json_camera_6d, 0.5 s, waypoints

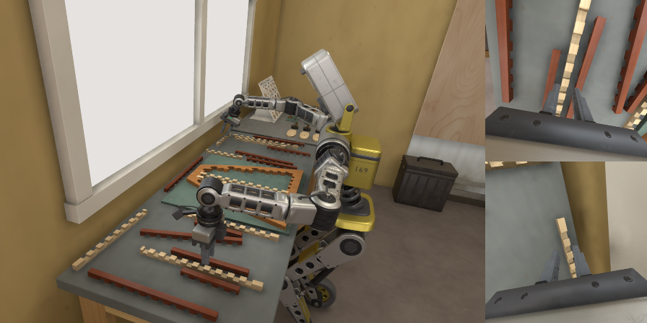R -102 -166 1762, -40 78 49, -86 -51 10, 25. L -97 264 859, -8 90 43, 30 -39 87, 25. Base. Camera 670, 8 -90 -42
{"right": {"position": [-0.102, -0.166, 1.762], "rotation": [-0.328, 0.378, -0.866, -0.857, -0.505, 0.104], "gripper": 0.025}, "left": {"position": [-0.097, 0.264, 0.859], "rotation": [-0.949, -0.196, 0.245, 0.305, -0.386, 0.871], "gripper": 0.025}, "base": [0.000, 0.000, 0.000]}

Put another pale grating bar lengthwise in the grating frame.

{"right": {"position": [-0.123, -0.125, 1.787], "rotation": [-0.328, 0.378, -0.866, -0.857, -0.505, 0.104], "gripper": 0.025}, "left": {"position": [-0.099, 0.265, 0.859], "rotation": [-0.950, -0.195, 0.244, 0.302, -0.380, 0.874], "gripper": 0.025}, "base": [0.000, 0.000, 0.000]}
